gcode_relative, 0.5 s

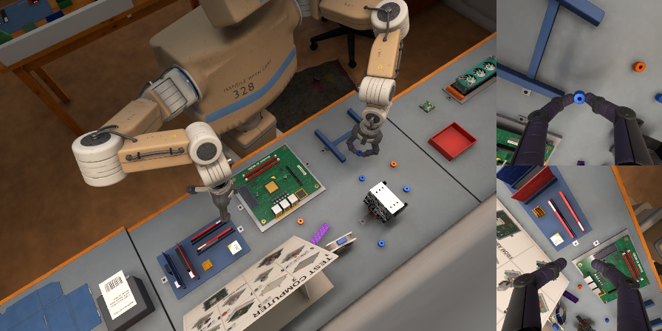R 309 -330 992, 0 0 -100, -71 70 0, 38, tips 0 -28 146, 0 27 147. L 436 140 864, 1 0 -100, 95 33 1, 13, tips 0 16 145, 0 -14 146. Base. Camera 645 -464 1866, -39 27 -88, 68 73 -8

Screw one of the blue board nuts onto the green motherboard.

T1 G91 G1 X-0.1 Y0.0 Z0.5 A0.0 B0.0 C0.0 S38.4
T2 G91 G1 X-71.4 Y-28.7 Z30.8 A0.2 B0.1 C-1.2 S0.3
